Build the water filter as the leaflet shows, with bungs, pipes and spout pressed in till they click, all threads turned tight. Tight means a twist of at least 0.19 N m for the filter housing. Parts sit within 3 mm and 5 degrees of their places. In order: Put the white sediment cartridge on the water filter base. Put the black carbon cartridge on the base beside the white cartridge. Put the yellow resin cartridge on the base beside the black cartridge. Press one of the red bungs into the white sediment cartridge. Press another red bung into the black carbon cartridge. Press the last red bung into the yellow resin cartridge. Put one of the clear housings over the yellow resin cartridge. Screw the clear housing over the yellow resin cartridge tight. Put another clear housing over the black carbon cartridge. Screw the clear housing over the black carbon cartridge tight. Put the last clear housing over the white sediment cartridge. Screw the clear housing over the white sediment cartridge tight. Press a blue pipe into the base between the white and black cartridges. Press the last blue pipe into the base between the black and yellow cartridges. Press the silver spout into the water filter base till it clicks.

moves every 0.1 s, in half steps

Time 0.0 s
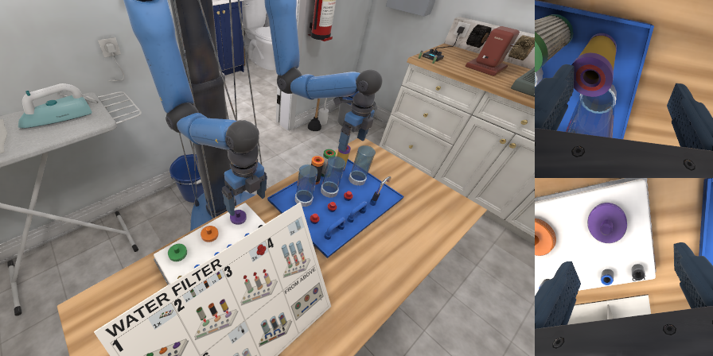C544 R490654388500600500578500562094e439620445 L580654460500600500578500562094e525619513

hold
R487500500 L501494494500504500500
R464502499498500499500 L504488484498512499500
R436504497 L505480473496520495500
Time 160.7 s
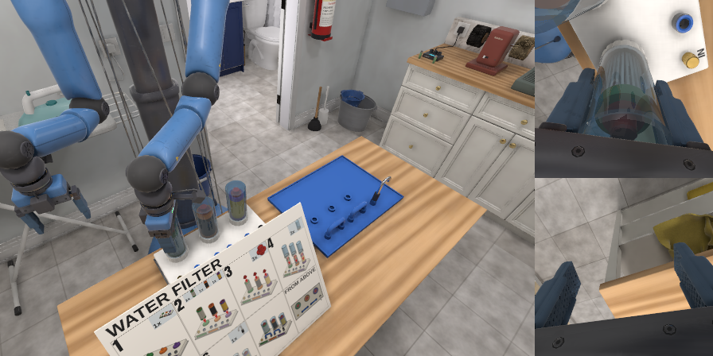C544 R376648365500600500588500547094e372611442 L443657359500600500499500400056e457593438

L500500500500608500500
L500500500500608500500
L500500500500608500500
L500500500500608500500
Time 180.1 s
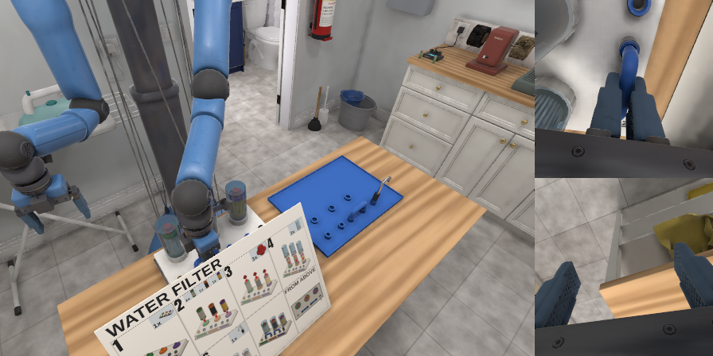C544 R376648365500600500588500547094e372611442 L465666351500600498562499422012e466587429

L501490503
L501490503
hold
hold
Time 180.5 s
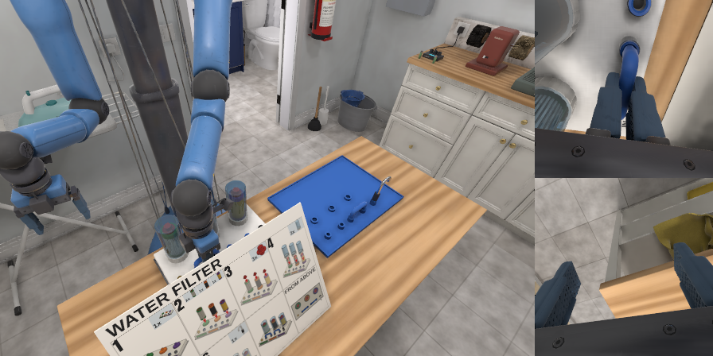C544 R376648364500600500588500547094e372611441 L465666351500600498562499422012e466588430

L501492503502502501516
hold
hold
hold
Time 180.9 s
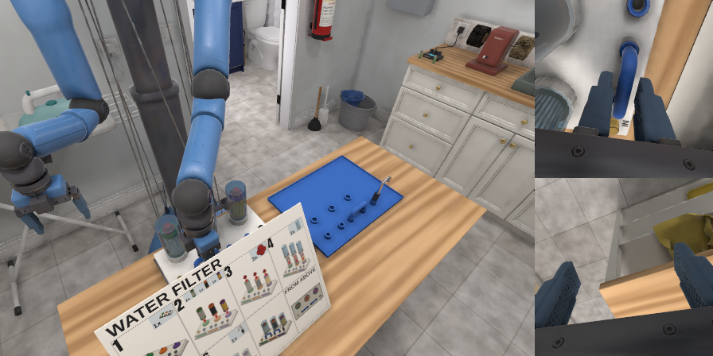C544 R376648365500600500588500547094e372611442 L466665351500600499562499422028e466587429

hold
hold
hold
hold
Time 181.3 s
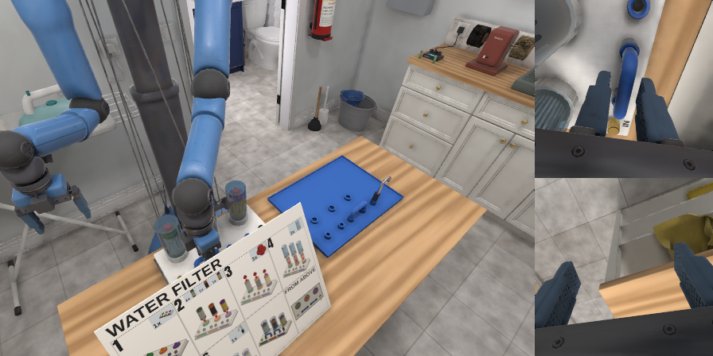C544 R376648365500600500588500547094e372611442 L466665351500600499562500421028e467587429

hold
L500484500
L501468503500500500503
L513464506
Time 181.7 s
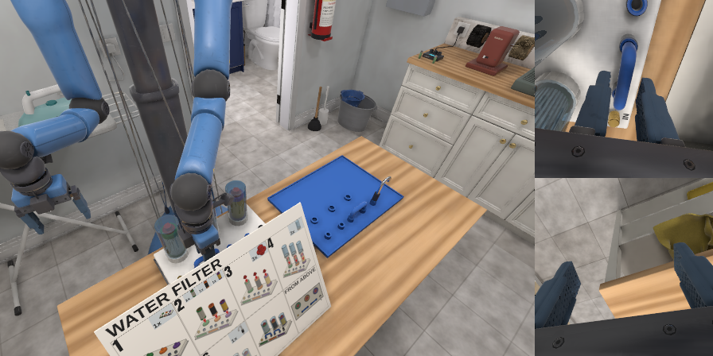C544 R376648365500600500588500547094e372611442 L466661351500600499562500421028e467588430

L527470513
L554482522498500499500
L580496533
L590502539499500497500
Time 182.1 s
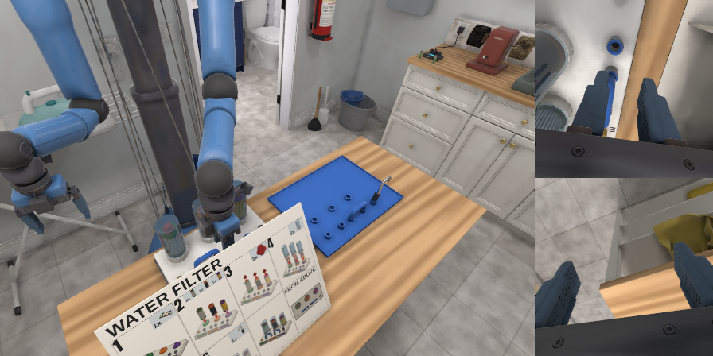C544 R376648365500600500588500547094e372611442 L477658356500600498562499421031e471593437

L593506542
L595508543
L594508540498500499500
L594506540
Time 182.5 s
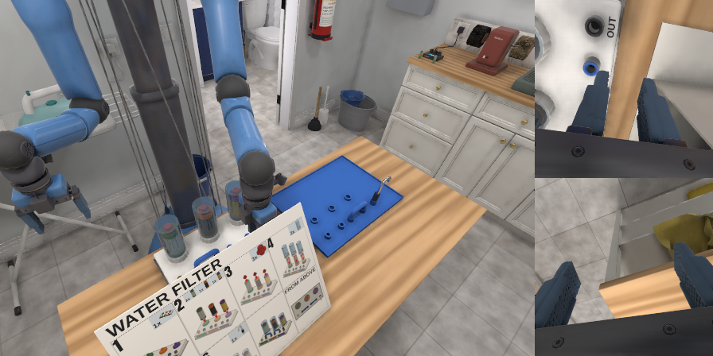C544 R376648365500600500588500547094e372611442 L501659366501600497562497421031e479598444

L594506540499502497500
L593508542
L595508543499500497500
L594506540
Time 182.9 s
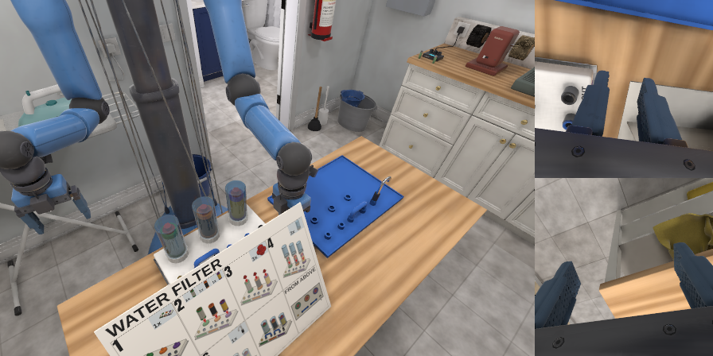C544 R376648365500600500588500547094e372611442 L522661376502600496561496421031e486599450

L594506540499500497500
L594506540
L594506540499500497500
L594506540
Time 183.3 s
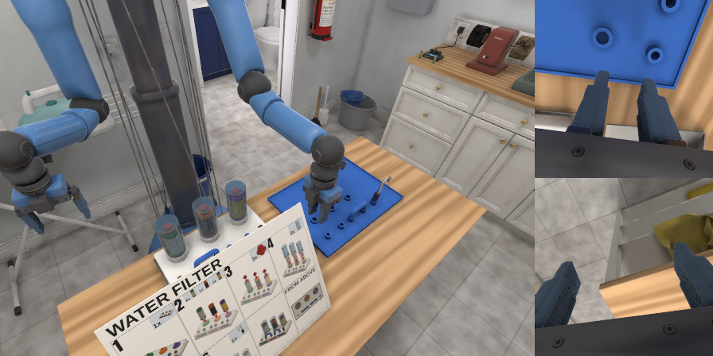C544 R376648365500600500588500547094e372611442 L544662385503600495561494421031e494598452

L594508540499502497500
L594506540
L593506542
L590504539499500497500
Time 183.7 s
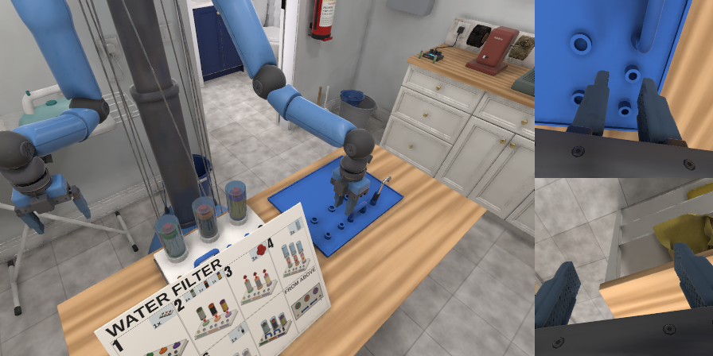C544 R376648365500600500588500547094e372611442 L565664394503600494560493420031e505594452

L583504534
L564504528
L542502518498500499500
L520500509
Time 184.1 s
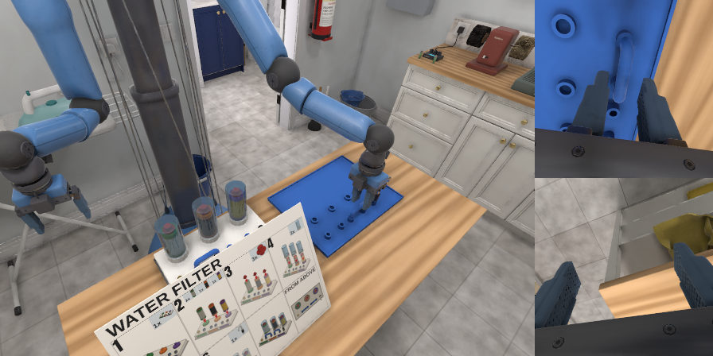C544 R376648365500600500588500547094e372611442 L578665399504600493560492420031e514588452

hold
hold
hold
hold
